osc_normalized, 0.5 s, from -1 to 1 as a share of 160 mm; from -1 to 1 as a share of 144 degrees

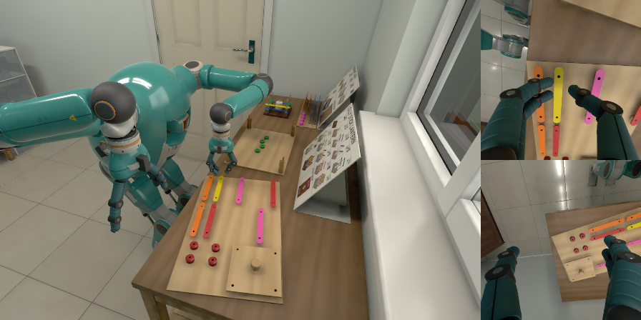R 365 -471 251, 0 0 -100, 0 100 0, 126, tips 0 -75 146, 12 74 147, -12 74 147. L 374 -70 67, 0 1 -100, 96 28 0, 22, tips 0 20 145, 12 -19 146, -12 -19 147. Base. Camera 726 -784 666, -30 77 -57, 93 38 3

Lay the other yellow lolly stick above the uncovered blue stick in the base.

[0.000, 0.000, 0.000, 0.000, 0.000, 0.000, -1.00, 0.000, 0.000, 0.000, 0.000, 0.000, 0.000, 0.000, 0.000, 0.000, -0.011, -0.030, -0.054, 0.000, -0.001, -0.003, 0.66, 0.000, 0.000, 0.000, 0.000, 0.000, 0.000, 0.000, 0.000, 0.000, 0.000, 0.000, 0.000]
